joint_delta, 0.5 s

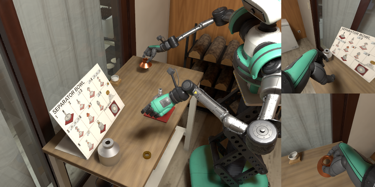R joints 38 74 -61 97 16 -37 131, 558 -414 912, 54 36 -76, 55 -83 0, 22, tips 15 21 124, 16 71 126, 6 45 63, -10 42 57, -21 41 52. L joints 45 65 -54 126 24 -68 120, 519 205 1036, 45 -45 -77, -71 -71 0, 34, tips 15 -13 124, 15 -80 125, 6 -44 74, -10 -40 66, -22 -39 60. Torso joints 337. Base. Camera 493 1097 1846, 5 -78 -63, -100 -6 -2

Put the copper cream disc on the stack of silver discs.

R501496521683499374481485t501512498i501488497m500500500r500500500l500501499 L500500500500500500500501t500499500i500500500m500500500r500500499l500500500 B500500500
